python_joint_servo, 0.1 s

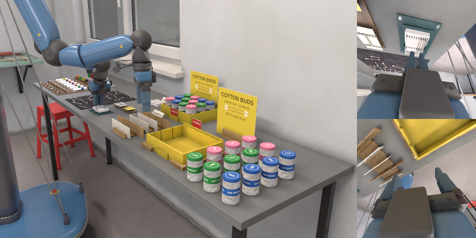R joints 26 16 89 0 -105 -26, 483 -416 162, 0 0 -100, 0 -100 0, 94. L joints -37 4 80 -14 -105 -34, 343 78 43, -14 40 -91, -94 -34 0, 13. Torso joints 736. Base. Camera 275 -1599 511, 26 91 -32, 96 -28 -1
right.servo_j([0.461, 0.275, 1.559, 0.000, -1.834, -0.461])
right.gripper.move(0.094)
left.servo_j([-0.653, 0.064, 1.394, -0.239, -1.825, -0.585])
left.gripper.move(0.013)
torso.move(0.736)
base.move(0.000, 0.000, 0.000)

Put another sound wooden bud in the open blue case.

right.servo_j([0.461, 0.274, 1.561, 0.000, -1.835, -0.461])
left.servo_j([-0.588, -0.028, 1.508, -0.261, -1.832, -0.648])
